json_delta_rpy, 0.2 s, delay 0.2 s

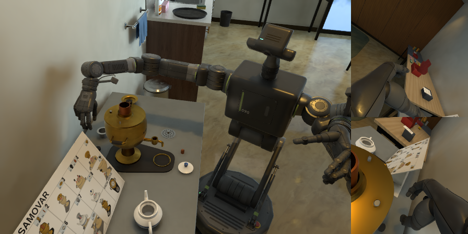R 538 -558 222, 0 0 -100, 91 41 0, 46, tips 15 17 124, 24 77 125, 7 77 126, -10 40 66, -21 39 59. L 492 241 465, 73 -64 -24, -66 -75 -1, 96, tips 15 12 123, 21 -106 124, 4 -106 125, -13 -107 122, -28 -104 102. Base. Camera 1093 185 921, -69 -41 -60, -55 83 6

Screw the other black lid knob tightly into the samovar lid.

{"right": {"position": {"x": -8.3, "y": -9.6, "z": -38.2}, "rotation": {"roll": 0.1, "pitch": -0.3, "yaw": 5.4}}}
